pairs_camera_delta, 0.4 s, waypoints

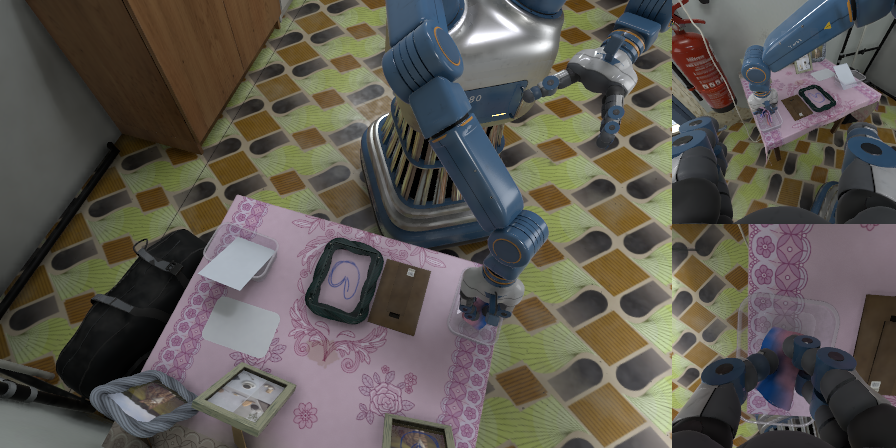R 282 162 857, -2 64 77, -95 -25 19, 6, tips 0 -17 115, 17 8 117, -17 15 120. L 398 -189 745, -60 79 10, -72 -59 35, 115, tips 0 72 116, 15 -71 117, -15 -71 117. Camera 909, -6 -48 -87

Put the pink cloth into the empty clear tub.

R: position x=+0 y=-4 z=-7 rotation rx=+0.0 ry=+0.1 rz=+0.1 grip=+62 thumb thumb_x=+0 thumb_y=-26 thumb_z=+1 index index_x=-2 index_y=+35 index_z=+0 middle middle_x=+3 middle_y=+36 middle_z=-7 | L: position x=+0 y=+0 z=+0
